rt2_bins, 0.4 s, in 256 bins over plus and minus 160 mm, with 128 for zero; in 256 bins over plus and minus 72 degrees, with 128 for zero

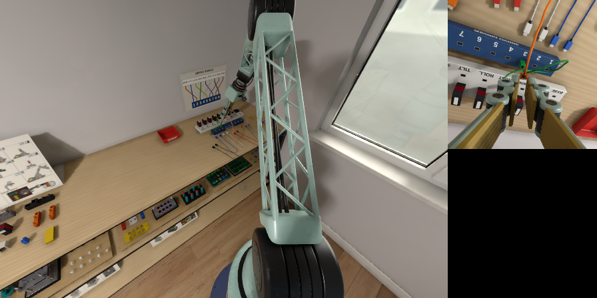R 881 -462 132, 34 24 -91, -25 96 16, 11. Base. Camera 46 160 752, 59 -44 -68, -60 -80 0

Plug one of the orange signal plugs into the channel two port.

0 144 149 119 119 166 123 255 128 128 128
